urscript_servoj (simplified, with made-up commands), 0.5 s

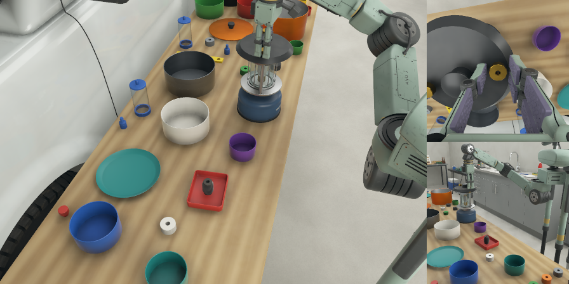R joints 59 109 -65 86 -70 114 -166, 707 -107 280, 0 0 -100, -38 93 0, 33. Torso joints 614. Base. Camera 108 636 847, 52 -47 -71, -68 -74 -1
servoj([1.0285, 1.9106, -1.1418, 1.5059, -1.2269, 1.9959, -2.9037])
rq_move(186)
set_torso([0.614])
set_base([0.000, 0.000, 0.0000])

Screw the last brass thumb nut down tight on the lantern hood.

servoj([1.0793, 2.0204, -1.2522, 1.5107, -1.1170, 1.8832, -1.9409])
rq_move(209)
set_base([0.000, 0.000, 0.0002])
